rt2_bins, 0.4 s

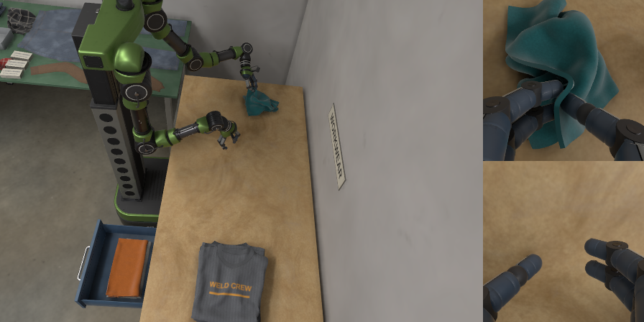R 484 -121 934, 11 0 -99, -85 -52 -9, 40, tips 0 -29 145, 12 28 147, -12 28 146. L 628 323 902, 43 -41 -81, -42 -88 22, 0, tips 0 5 142, 12 -9 145, -12 -7 144. Base. Camera 383 -1261 2432, 9 56 -82, 99 -1 10

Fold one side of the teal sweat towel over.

0 128 128 128 128 128 128 174 128 128 128 128 128 128 128 128 128 130 117 168 139 107 126 255 128 128 128 128 128 128 128 128 128 128 128 128
